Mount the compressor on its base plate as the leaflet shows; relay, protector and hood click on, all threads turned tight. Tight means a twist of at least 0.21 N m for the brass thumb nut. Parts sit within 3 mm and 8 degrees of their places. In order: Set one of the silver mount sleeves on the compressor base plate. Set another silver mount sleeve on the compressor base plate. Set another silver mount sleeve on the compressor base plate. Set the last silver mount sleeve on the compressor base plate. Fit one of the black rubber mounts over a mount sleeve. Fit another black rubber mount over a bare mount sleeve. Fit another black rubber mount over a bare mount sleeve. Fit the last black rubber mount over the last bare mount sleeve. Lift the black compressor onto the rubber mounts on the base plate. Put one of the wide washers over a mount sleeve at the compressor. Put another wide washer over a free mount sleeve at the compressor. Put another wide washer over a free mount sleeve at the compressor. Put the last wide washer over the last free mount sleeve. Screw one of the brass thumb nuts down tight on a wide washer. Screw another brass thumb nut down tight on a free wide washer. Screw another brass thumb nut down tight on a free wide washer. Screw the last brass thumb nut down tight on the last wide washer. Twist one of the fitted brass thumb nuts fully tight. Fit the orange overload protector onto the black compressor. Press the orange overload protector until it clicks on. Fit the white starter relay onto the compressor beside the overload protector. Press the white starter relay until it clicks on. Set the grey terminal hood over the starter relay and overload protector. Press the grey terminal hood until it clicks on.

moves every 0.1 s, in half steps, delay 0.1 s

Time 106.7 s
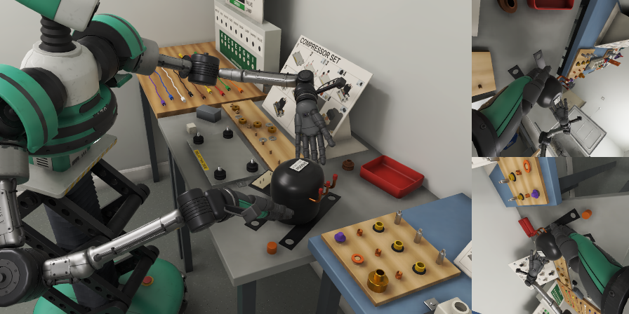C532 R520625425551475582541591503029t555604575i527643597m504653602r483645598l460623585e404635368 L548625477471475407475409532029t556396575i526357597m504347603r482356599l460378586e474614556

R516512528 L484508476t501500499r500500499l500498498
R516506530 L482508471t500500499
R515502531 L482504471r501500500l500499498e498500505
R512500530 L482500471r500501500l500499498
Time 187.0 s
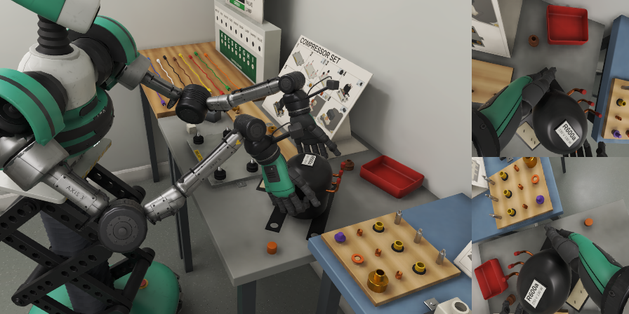C532 R542644442568554551497571429000t565596580i524581604m504589612r486584607l469568591e441636401 L551643465498556417452427452000t564404580i523420605m505410613r485416608l469431591e466629527

R502456523m501483494r502475492 L487458473m500525492r503520493
R502456523m501482494r502475491 L487460473m499525491r503520492
R502456523m501482494r502474491 L486462471m499525492r503520492e509486491
R502456523m501482494r503475491 L488460470m499525492r503520492e512482497
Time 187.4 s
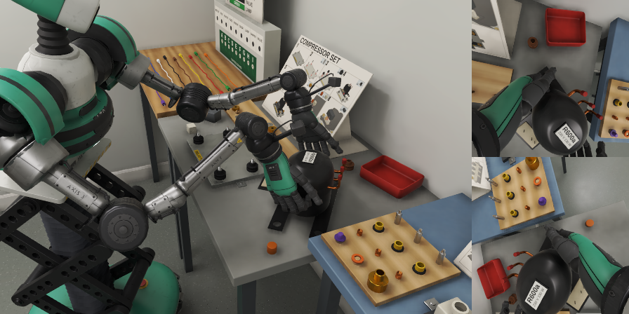C532 R543642441568553551497571429000t565596580i524581604m504587611r486583606l469568591e441635401 L552641465498556417452427452000t564405580i523420605m506413610r486419606l469431591e467627526

R502456523m501482494r503475491 L488460470e512480497
R489492501499500498500 L487492502499500498500m499524492r503519493e499502498
Rm500482494r502476491 Lm499523493
L485490496
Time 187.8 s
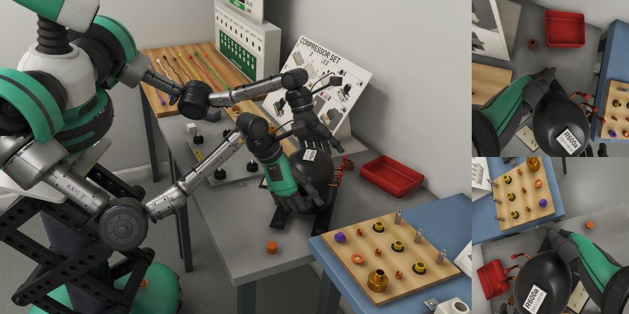C532 R542644440567555550497570428000t565596580i524581604m505579609r487574606l469568591e442634400 L552643466497557418452427451000t564404580i523420605m504423609r488427605l469431591e467626527

Rm500491496r501484491 Lm501514494r501512494
Rm500492496r501485491 Lm501513495r501511494
Rm500493497r501486491 Lm501511495r501510494
R495466513503500496500m500494498 L489466487m501510496
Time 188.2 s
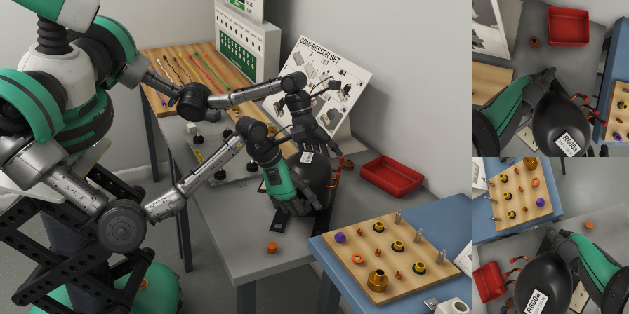C532 R542645440567555550497570428000t565596580i524581604m505578609r487574606l469568591e441635400 L552644466498556417453427451000t564405580i523420605m504423610r488426605l469431591e466628527

R498462519505500496500m500495498r501487491 L489462481m501509496r501509495
R500456524505500493500m500495499r501487492 L485456474498502496500m501509497r500509495
R502450528505498493500m500495499r502486492 L484452468496502495500m501510497
R504448531505498493500r502484492 L485452465m501512497
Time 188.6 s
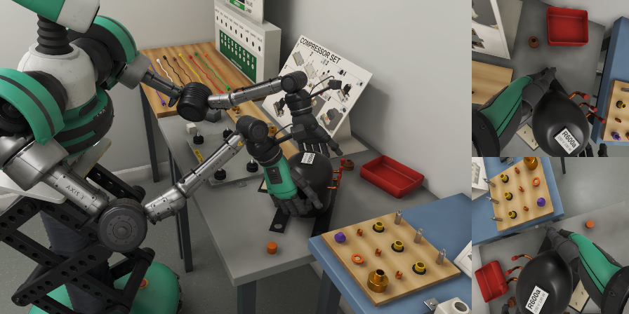C532 R543644440568553550497570429000t565596580i524581604m505584610r486579606l469568591e441635400 L552643465498557418453427451000t564405580i523420605m504417610r488420606l469431591e467627527

R505448529m500491499 L486452467m501513497
R504450527m500489499r502479492 L487452468m501515497
R501452526m500488499r502477492 L485456469r501518494
R500456527m500487498r502476491 Lr501519494e509486496
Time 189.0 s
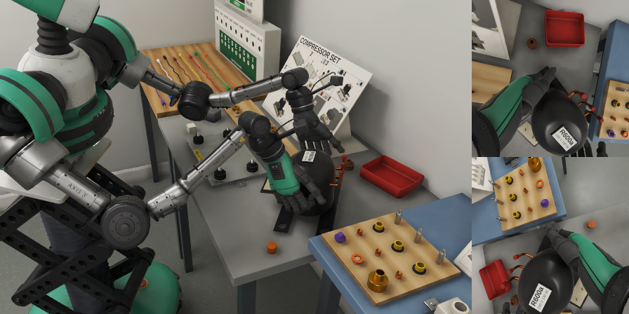C532 R545641441568553550497570429000t565596580i524581604m505587611r486584606l469568591e442634401 L553640464498557418452427451000t564405580i523420605m504413610r487417606l469431591e468626526

Rm500486498r502475491 L484466472m502517497r501520493
Rm500485498r502474490 L484466472r501521493
Rr502474490 Lm502518497
Rm500485498r502474490 L482464471r501522492
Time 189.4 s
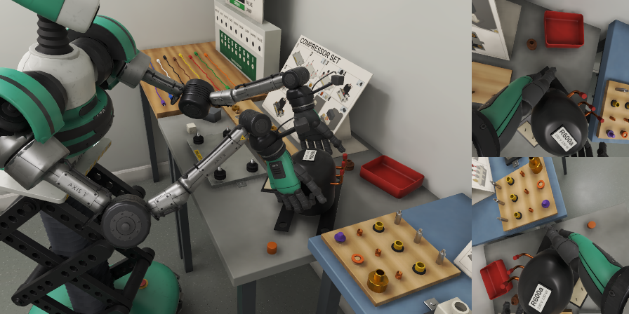C532 R545640440568553550497570429000t565596580i524581604m505587611r486584606l469568591e443633401 L553640464498557418452427451000t564405580i523420605m504414610r486417606l469431591e468625527

Rm500485498r502474490 Lr502523492
Rm500484497 Lm501519497
R499458529 L484460470r502524491
R500452529 L485454469495502498500
R489492501499500498500m499484497 L489492501499500498500m501518497r502524490
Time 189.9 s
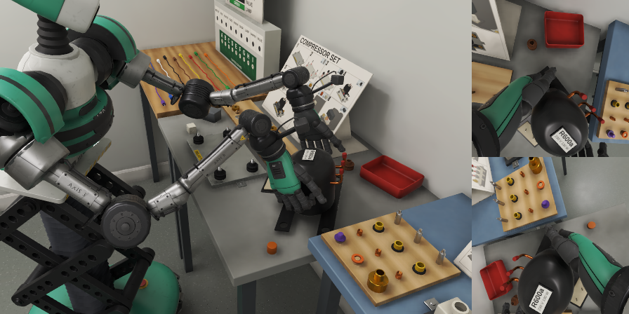C532 R545640440568554550497570429000t565596580i524581604m505586611r486583606l469568591e443633401 L553639465498557418452427451000t564405580i523420605m505415611r486419606l469431591e469625527

hold
Rm499488497
Rm500492497 L493460490m501510497r502516490
Rm500493497r502483490 Lm501509497r502515490
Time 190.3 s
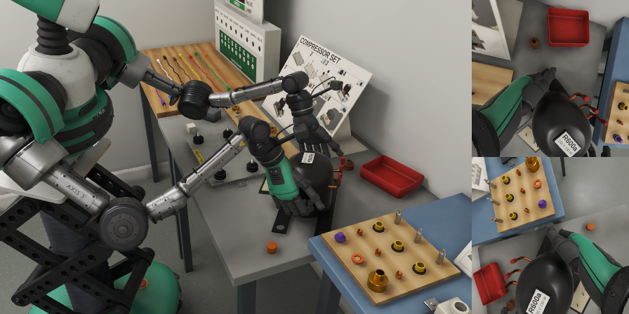C532 R544644439568555549496569428000t565596580i524581604m504579611r486575606l469568591e442635401 L553643466498557418453427450000t564405580i523420605m505422611r487426606l469431591e468626528

Rm500494497 Lm500507497r501514490
Rm501495497r502484490 Lm500506497
Rm501496498r502484491 Lm500505497r501513491
Rm501497498r502485491 Lm500505497
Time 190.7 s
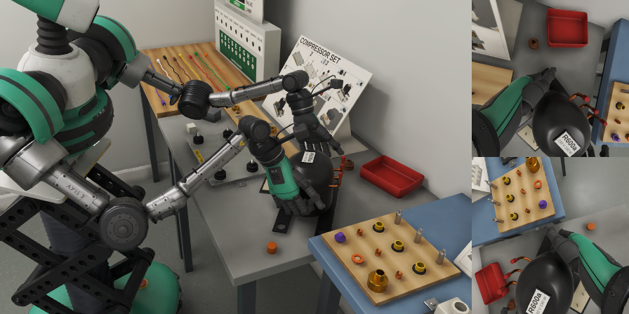C532 R544644439568555549496569428000t565596580i524581604m504579611r487575606l469568591e442634401 L553643466498557418453427450000t564405580i523420605m505421611r487425606l469431591e468626528

Rm500497498 Lm500505497r501513491
Rm500497498 Lm500505497
Rm500497498r502484491
Rm500498498 Lm500506497r502515491
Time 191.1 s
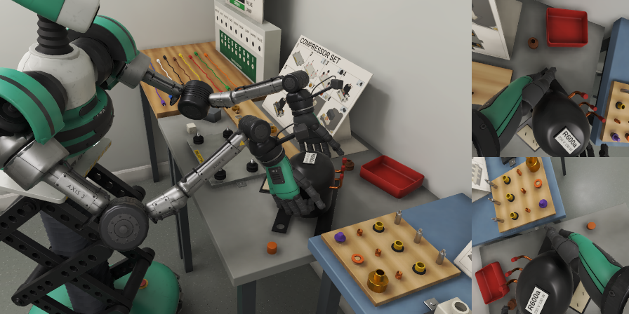C532 R544644439568554549497569428000t565596580i524581604m505581611r487577606l469568591e442634401 L553643465498557418453427451000t564405580i523420605m505418611r486422606l469431591e468626527

Rr502484491
hold
Rm500497499 Lm501507497
Lm501507497
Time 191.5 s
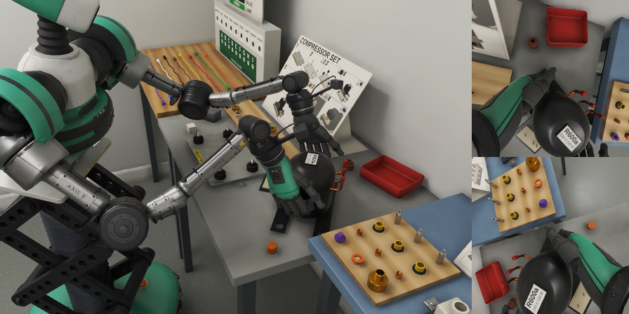C532 R544644440568554549497570428000t565596580i524581604m505583610r487579606l469568591e442634401 L553643465498557418453427451000t564405580i523420605m504416611r486422606l469431591e468626527

Lm501507497
Rm500497500
R492468506 L491468495
R492476506r501482490 L491476495
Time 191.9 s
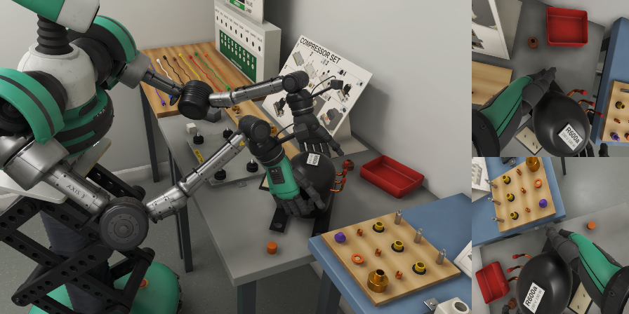C532 R544644440568554549497570428000t565596580i524581604m505584611r487579606l469568591e442635401 L553643465498557418453427451000t564405580i523420605m505416611r487422605l469431591e468626527

R491484504 L492482497
R490488503 L493484499
R488490499 L495482503r502516492
R486494493m499500500 L495488509
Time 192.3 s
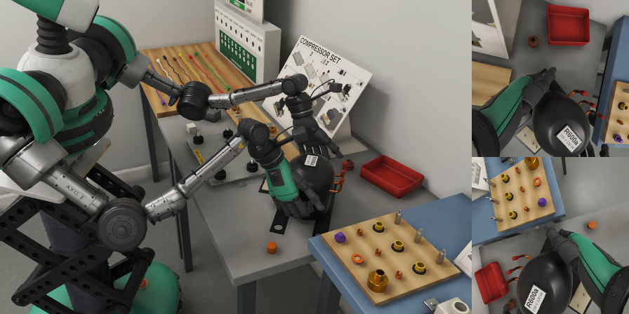C532 R544645440568554550497570428000t565596580i524581604m505582610r487577605l469568591e441635401 L553645466498556417453427451000t564405580i523420605m505417611r487422605l469431591e467627528

R486494489m500502500 L497490512
R487500486m500503501r501496498 L501492515m500503499r501512493
R491508486r499509505 L502504514m500499501r500495503
R499508489r499512507 L505508511m499495502r499488506
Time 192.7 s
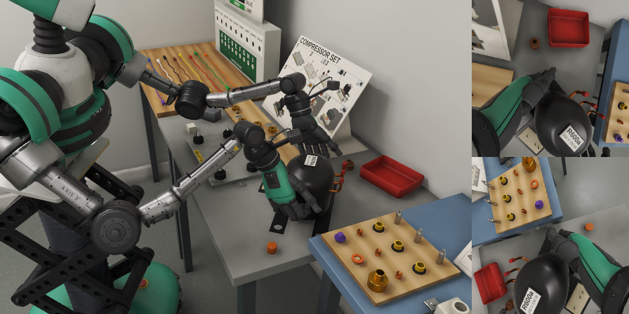C532 R542646438569553550498570428000t565596580i524581604m505582611r488562597l469568591e439636399 L552645468499556417451427452000t564405580i523420605m505423608r488436598l469431591e467627529

R501502493r499513506 L505504506m499494502r498488506
Rr499508504 Lr499492503
Lr499496502
R498496501
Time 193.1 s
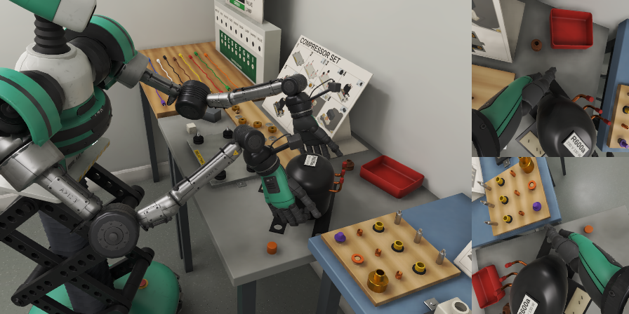C532 R542647436568553550497570428000t565596580i524581604m505584611r487577605l469568591e438637399 L553646469498557418452427451000t564405580i523420605m505417611r487424605l469431591e467627529

hold
R504498509502496499500 L496498495500498500500
R511498519504490498500 L491500486496494502500
R513498523504490498500 L490500483496494502500
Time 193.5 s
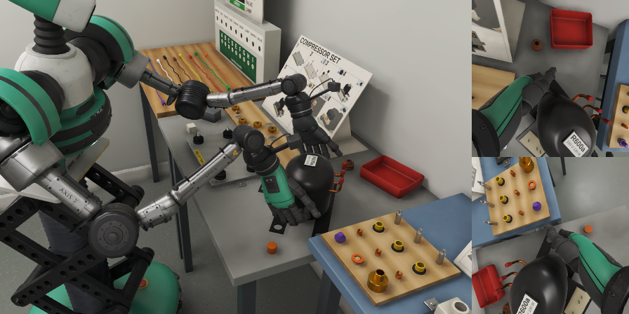C532 R542647437568553551498570429000t565596580i524581604m505584611r487578606l469568591e438637399 L553646469499557418452427451000t564405580i523420605m504416611r487422606l469431591e466627529

R510498520 L491498482
R505496515 L495496485
R502494513 L496496487498500501500
R502494514502500499500 L494496487
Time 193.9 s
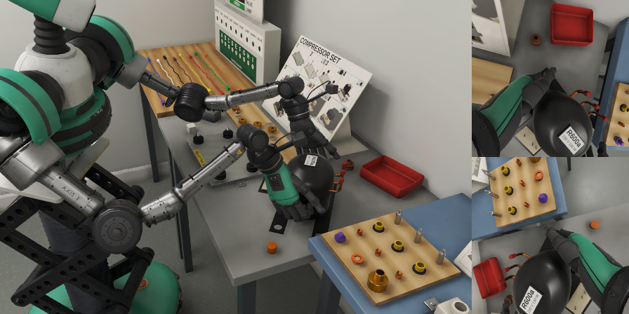C532 R544647441566552554502571430000t565596580i524581604m505584611r487579605l469568591e440636401 L552647466501556417454426450000t564405580i523420605m504415610r487422606l469431591e466629528

R502494517504500498500 L492494484496500500500
R502494519505500497500r500497501 L491494482m501503501
R501494521507500497500m500497500r500495501 L492494479494502501500m501505502r500503500
R501494521 L492496479i500501499
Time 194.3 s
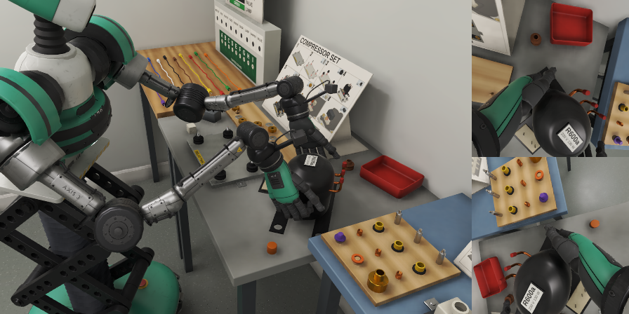C532 R544647441566552554501571430000t565596580i524581604m505587611r487582605l469568591e440636401 L551646465502555417454426450000t564405580i523419605m505412610r486419606l469431591e465629528

Rm500495499r500492501 Lm500507502r501505500
R503496521m500494499r500491501 Lm500508501
Rm499493499r500490501 Lm500509501r501506500
Rm499493499r500489501 Lm499510501
R504490522m499492499e505496502 L493492477m499511501r501507500
R505484524r500488501e509494505 L492486475m499511501
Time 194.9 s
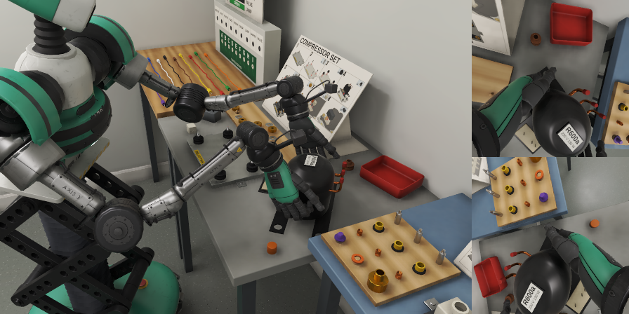C532 R544647441566552554502571430000t565596580i524581604m505587611r487582605l469568591e440636401 L551646465501555417454426450000t564405580i523420604m506412611r487419606l469431591e465629528

R503478525505500496500m499492499r500487500 L492480473496502500500m499512501r501508499
R502472528m500491499 L489476472m500513500
R500470529r501484499 L487474473495502498500m500515499r501509499
R500470529m500490499r502483498 L485474474m500517498r501510499
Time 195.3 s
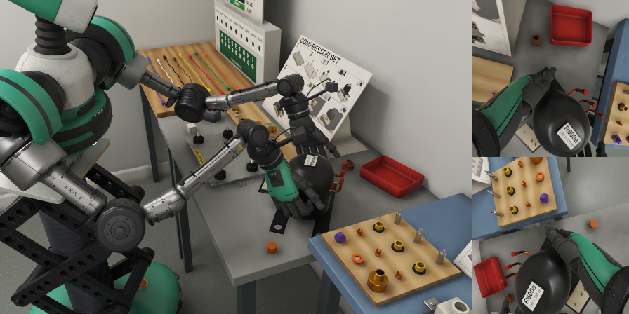C532 R544646441566553553501570429000t565596580i524581604m505587611r486585607l469568591e441636401 L551645465501556417454427449000t564405580i523420604m504410613r487418606l469431591e466629528

R505470529m499489498r502481497 L489472472m500519497r501511498
R510466526m499488498r502480496 L494468469m500520496r501513497
R516462524m500486497r502479495 L502464468m500522495
R520460524m501485496r502478494 L504460467m500523494r502516496
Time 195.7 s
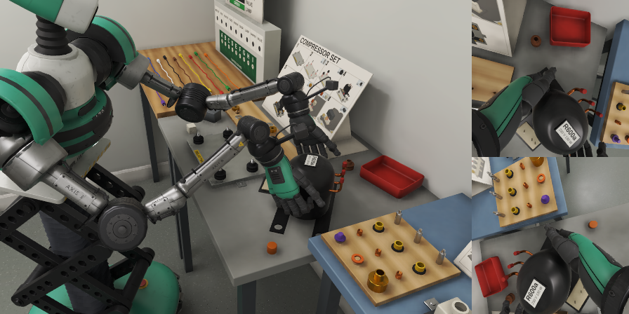C532 R544644441565554553500570429000t565596580i524581604m504589612r486585608l469568591e442635401 L551643465502557418454427449000t564404580i523420604m504408613r485416607l469431591e466628527

R521456525507498492500m502483495r502477493 L505456469m500524493r503518495
R519450526m502482495r502476493 L503450470m501525492r503519494e518466487
R514442529m502481494r502475492 L501446471m501526491r504520493e521462492
R512438530m502481493r502474491 L499442474m500527491r504521492e521464492
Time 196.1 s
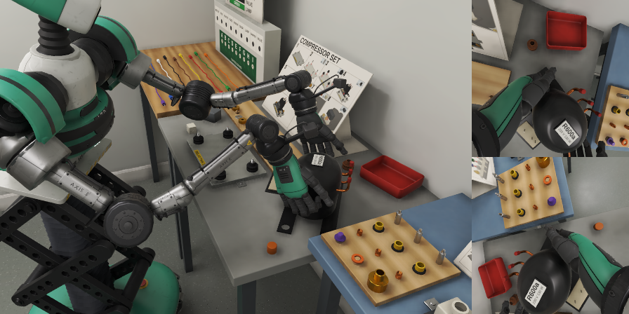C532 R549643441565554554501570429000t565596580i524581604m504590613r486585607l469568591e444632402 L556642464501557418455427449000t564405580i523420604m504409613r484415608l469431591e469624526

R511438532m501480493r502473490 L497440475m500527491r504521492e517468490
R509436533m501480493 L497440475m499526491r503521492
R507434534r502474490 L492438475m499526492r503521491
R504434536 L488438475
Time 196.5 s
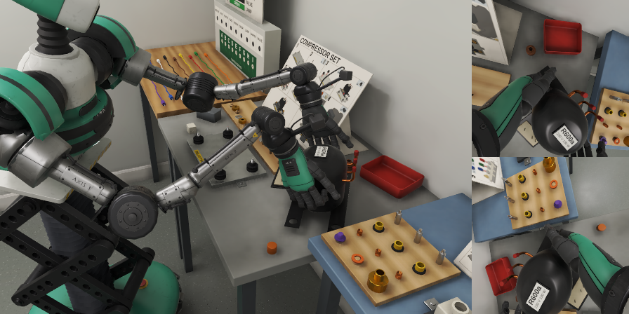C532 R552637441565553554501570429000t565596580i524581604m504586610r486581606l469568591e448627404 L559636465501556417455427449000t564405580i523420604m506414610r486420606l469431591e472618526

R499432536m501482494 L483434475r503519492
R496432537r502477491 L481434474m499522494
R493432537m501483495 L479436475r503518493
R491432537 L477438475m499520496
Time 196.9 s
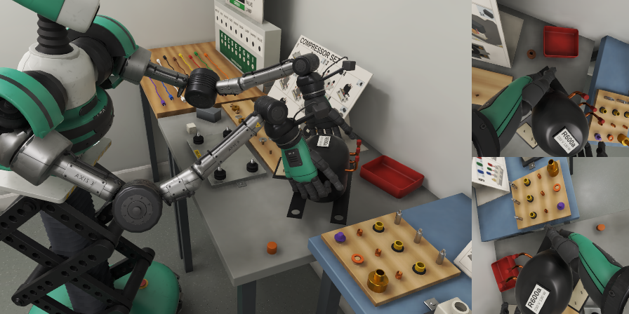C532 R552632442565553554501570429000t565596580i524581604m505584610r487580605l469568591e449625404 L560630467501556417454427450000t564405580i523420604m506417608r486422605l469431591e473616526

R490434538 L475438476
R486434540m500483496 L471438476m499519497r502516494
R480438541 L465442479496502497500
R475442541r501478492 L459448480m499519498
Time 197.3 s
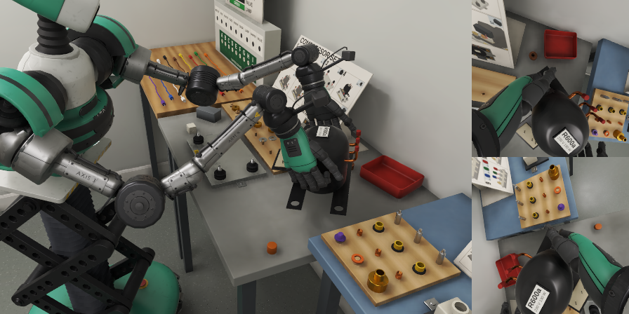C532 R551626443565553554501571429000t565596580i524581604m505584610r487580605l469568591e451623405 L559625468501556417454427450000t564405580i523420604m505418608r487423605l469431591e474614527

R475452541m500483497 L459456480m499519498r503516494
R477462540 L463464478m499519498
R484468536 L470470474m499519498
L475470470
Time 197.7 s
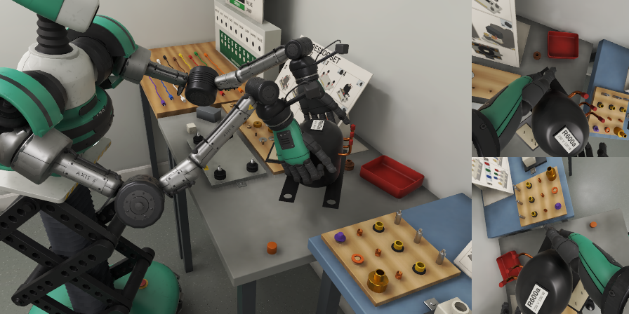C532 R547623445565553554501570429000t565596580i524581604m504584610r486580605l469568591e450624406 L555622470502557418454427449000t564405580i523420604m505416610r487421606l469431591e473616530

hold
Rr502478493 Lr502518492
hold
Rr503478493
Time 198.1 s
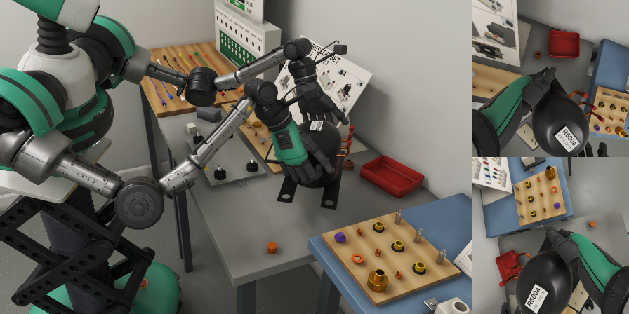C532 R547624445565553554501570429000t565596580i524581604m504584611r486580605l469568591e450625406 L555623470502557418454427449000t564405580i523420604m505416611r487421607l469431591e472616530

Rm501483496 Lr502518491 B499499502
B498497505
B497496508
L478466468r502518490 B496495510
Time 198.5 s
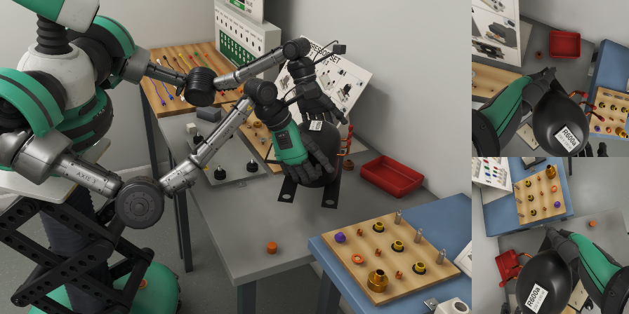C532 R547624446565553554501570429000t565596580i524581604m506585611r487580606l469568591e450625406 L554623471503557418455427448000t564404580i523420604m505416611r487421607l469431591e472616530

R492462530 B495495512
Rm500482496 B495493514
B494493515
B494492516
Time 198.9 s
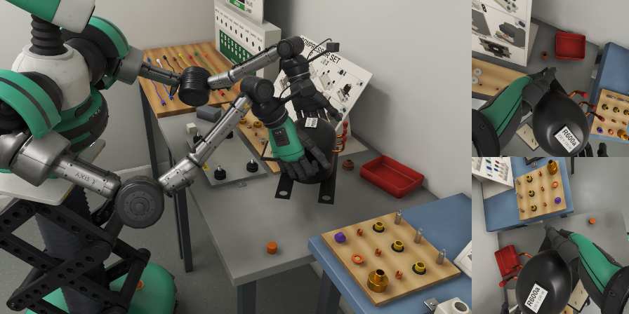C532 R545623450563553557504570429000t565596580i524581604m506584611r487580606l469568591e450625406 L551623475506557418457427447000t564405580i523420604m505416611r487421607l469431591e467617531

Lm499519498r502518490 B493492516
Rm499482495r501477492 B494491517
B493491517
B494492517
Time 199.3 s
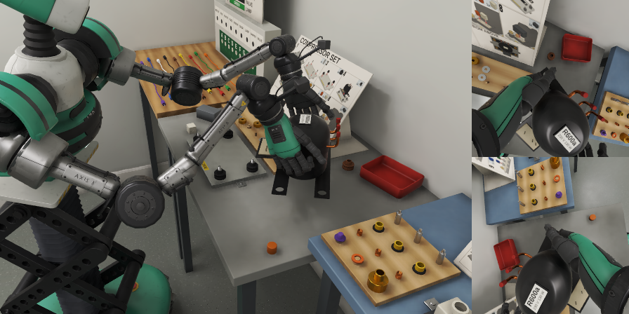C532 R542623455560553560507570429000t565596580i524581604m506584611r487580606l469568591e449625406 L548623480510557418459427445000t564405580i523420604m504416611r487421607l469431591e461617532

B494493516
B494493515
B495493513
Rr501478491 Lm500519498 B496494511
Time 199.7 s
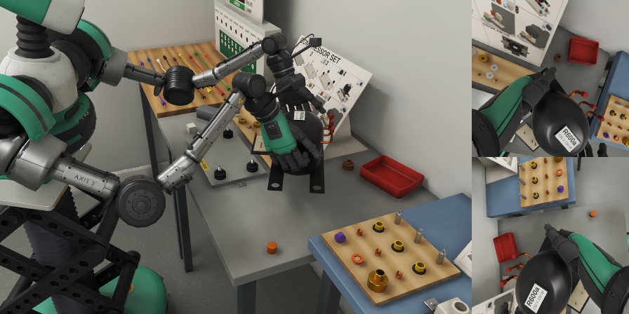C532 R540624459557554562510570430000t565596580i524581604m505584611r487580606l469568591e449625407 L544623485513557419462427443000t564405580i523420604m504416611r486421606l469431591e455617533

B497495509
Rm500482494 B497497507
B498498505
hold
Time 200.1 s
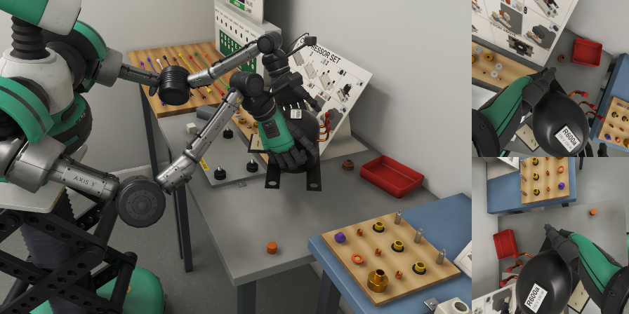C532 R539624461556553564512570430000t565596580i524581604m504584611r486580605l469568591e449625407 L542623487515557419463427442000t564405580i523420604m504416611r487421606l469431591e452617533

Rr502478492 B499499501
B499499503
B498497506
Rm501483495 B497496508
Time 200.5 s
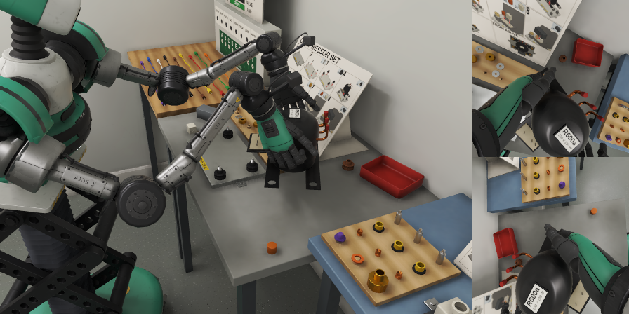C532 R538624462555553564513570430000t565596580i524581604m504584611r486579605l469568591e449625407 L542623488516557419464427442000t564405580i523420604m504416611r487421606l469431591e451616533

R488462530 B495495510
B495494513
B494493515
B494492516
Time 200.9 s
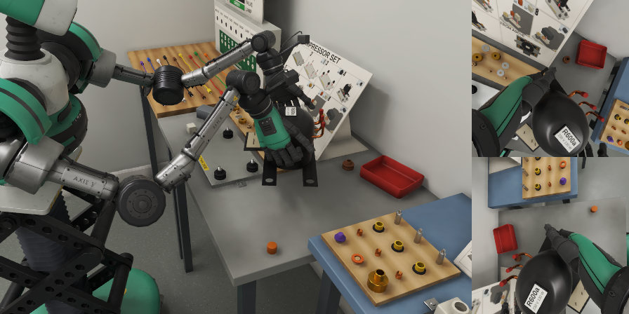C532 R536623465553553566515570431000t565596580i524581604m505584611r486579605l469568591e449625407 L539623491518557420466427440000t564405580i523420604m505416611r487421606l469431591e447616533

B494492516
Rr502478493 B494491517
Rm500484495 B493491517
B493492517
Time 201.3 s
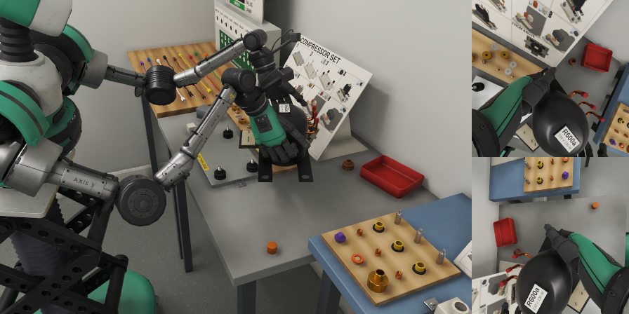C532 R533624470550553568518570431000t565596580i524581604m505584611r486580605l469568591e449625407 L534623496522557421469427439000t564405580i523420604m505416611r487421606l469431591e441616533

B494492516
Rr502478493 B494493515
B495493513
Rm501484495 B496495511
